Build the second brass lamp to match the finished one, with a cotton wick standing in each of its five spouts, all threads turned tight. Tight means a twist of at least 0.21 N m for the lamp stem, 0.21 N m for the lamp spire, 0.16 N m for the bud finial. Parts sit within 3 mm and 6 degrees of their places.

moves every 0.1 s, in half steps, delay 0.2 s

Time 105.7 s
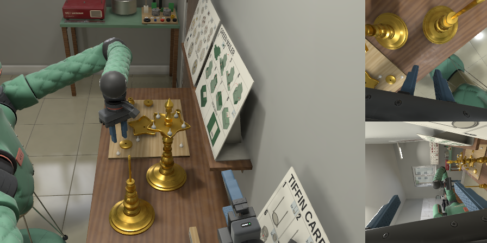C537 R533638377479493598514599510110e432698330 L456705496504600496427501432031e430678619

L519532601493476493505e451544584
L526536597493474493500e451544577
L531540593495472491505e451542570
L535544589496472490500e454546563
L538546589495474489505e453546557
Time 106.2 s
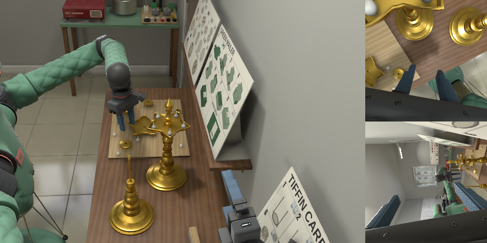C537 R533638377479493598514599510110e432698331 L461714526513599491446500416047e411690649

L539546591495472489500e452542553
L539546591495472489503
L538546589495472489500
L538546594497472488500
L535544596498474489500
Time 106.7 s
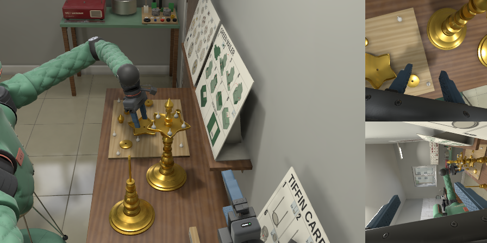C537 R533638377479493598514599510110e432698331 L472727550525597492469500405055e397701664

L534538594498476489500
L538538594500476488500e458530531
L543536593500478488500e463528525
L547538593499480491500e473526517
L548540590499480491500
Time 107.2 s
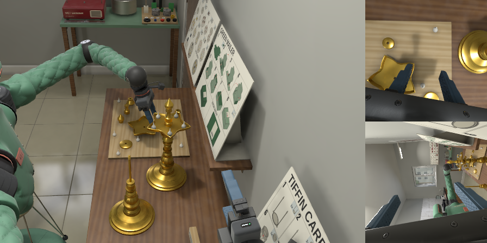C537 R533638377479493598514599510110e432698331 L483739576536593497492500400055e383710674

L548542586502484492500
L546542580501486495500
L534542559500490496500
L521536539
L510522520501498497500
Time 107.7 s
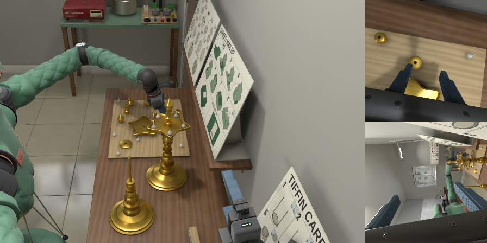C537 R533638377479493598514599510110e432699331 L496751598541591503508500400055e377717677

L501504506
hold
hold
hold
hold
L497518502
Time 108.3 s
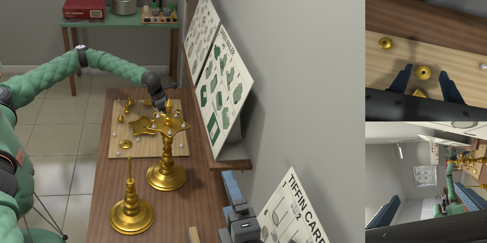C537 R533638377479493598514599510110e432699331 L499755602542591504509500400055e377719678

L497538502
L498544501
L498536501
L498530501e509514495
L496524500e507510496
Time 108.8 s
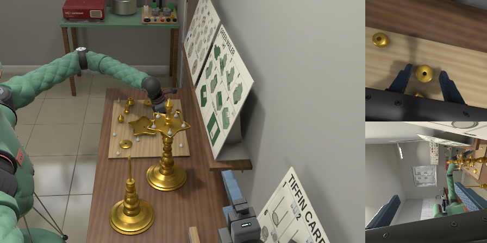C537 R533638377479493598514599510110e432699331 L499764602542591504509500400055e376723678

L497514499e510510494
L498506501e510508494
Re512498509
hold
L497498502500500500460
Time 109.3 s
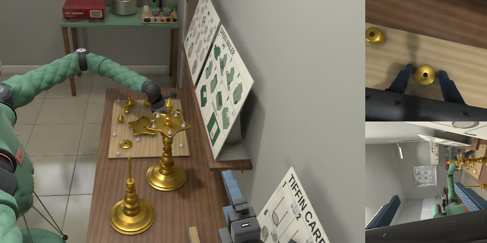C537 R533638377479493598514599510110e431698330 L499768602542591504509500400055e376724678

L498500501500500500460
L498500501500500500460
L497500499502500499461
hold
L498500501500500500500
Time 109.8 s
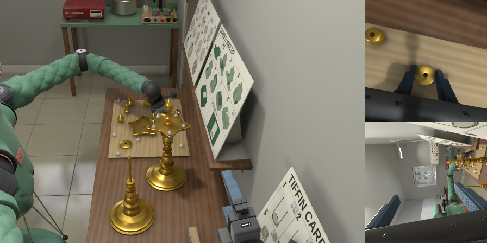C537 R533638377479493598514599510110e432698331 L499768602542590504509500400038e376724678

hold
hold
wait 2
L492472491e511486495
L485444479e516474492
L473422460e521464492
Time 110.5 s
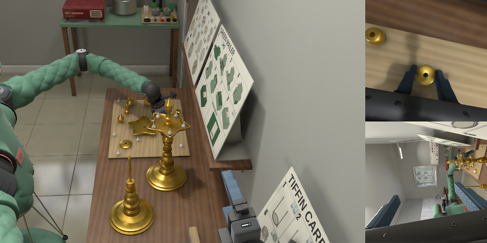C537 R533638377479493598514599510110e432698331 L498767602542591504509500400038e376723678

L463420443
L458422432
L461422428500502500500
L461430428
L459430425498502501500
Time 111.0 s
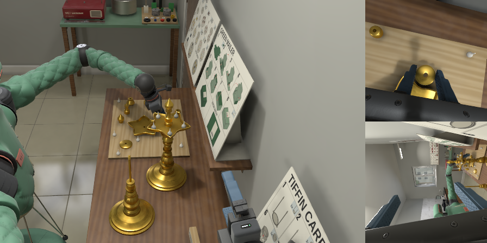C537 R533638377479493598514599510110e432699331 L491748588543590505509501400038e381713675

L459432422
L462434422500502500500
L461432421500504500500e550456463
L462436422e549454461
L463436420
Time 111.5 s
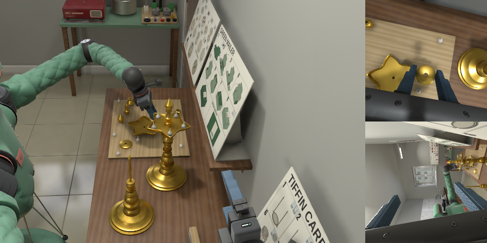C537 R533638377479493598514599510110e432699331 L481730567543590504507501400038e391703669

L464438419500502500500
L469438418500504500500
L469438418
L469440416500502500500
L470440413500502500500
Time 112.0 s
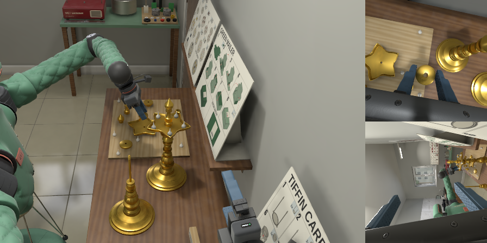C537 R533638377479493598514599510110e432698331 L472714545543590503505501400038e403690656

L474442411500504500500e552450428
L477444413e548450429
L478446410497502499500e547454424
L480448409497502499500
L483450407500504500500
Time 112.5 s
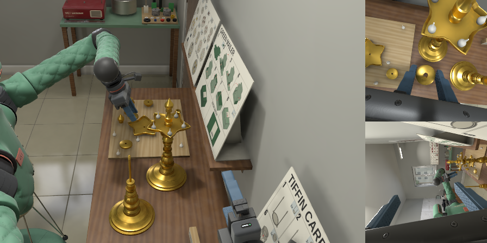C537 R533638377479493598514599510110e432698331 L465699521542591502503501400038e416675638

L484452404
L487456402
L491460400499502498500
L491466400e534468402
L493472401e529470402
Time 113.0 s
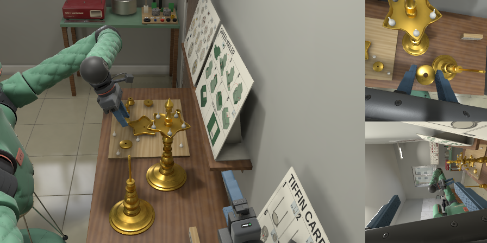C537 R533638377479493598514599510110e432698331 L462687494542591501501501400038e426663614

L493484396499502498500e531478397
L495502404e530492404
L496518428e526506428
L496528455e522516451
L497520483e515516474
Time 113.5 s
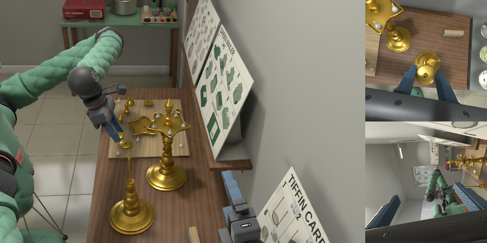C537 R533638377479493598514598510110e432698331 L461684468543590501499501400038e432657590

Le509510488
L497496502
hold
hold
hold
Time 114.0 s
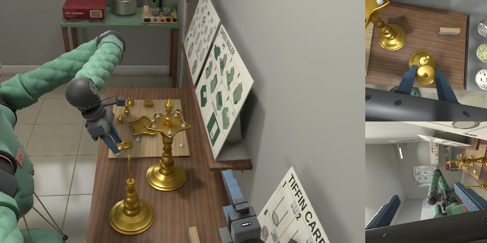C537 R533638377479494598514599510110e432698331 L461688464543590500499500400038e433658588

L524500502
L549502503
L548510501
L529512501500502500500
L512506500
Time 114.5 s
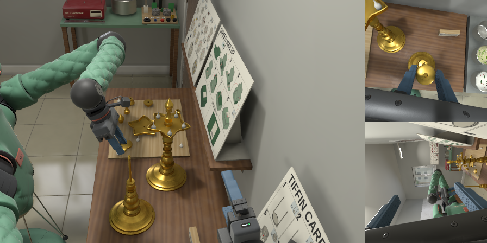C537 R533638377479493598514599510110e432698331 L467689464543590500499500400038e434659588

hold
hold
hold
L498510504
L498522504498498501500
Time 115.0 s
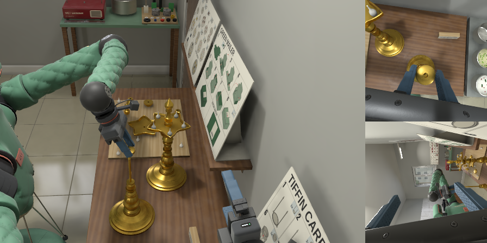C537 R533638377479493598514599510110e432698331 L471691463543590500499500400038e435661588

L497522502
L497516502
L496506500
L496500500
hold
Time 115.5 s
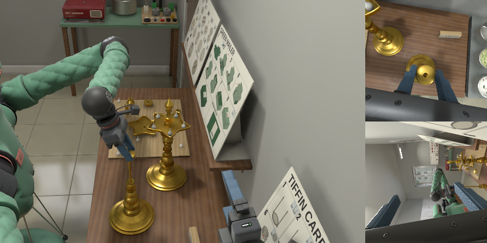C537 R533638377479493598514599510110e432698331 L471696464542591500499500400038e436664589

hold
L498530501e509516495
L498564501
L497586502
L497590502
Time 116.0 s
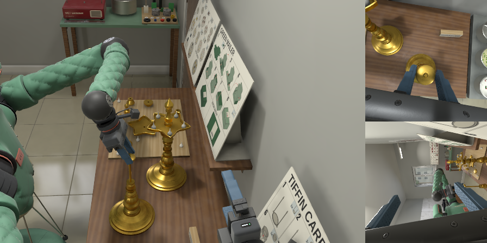C537 R533638377479493598514599510110e432698331 L471703464542591500499500400038e437667589

L497584502
L497568502
L497540502
L498520501
L498506501
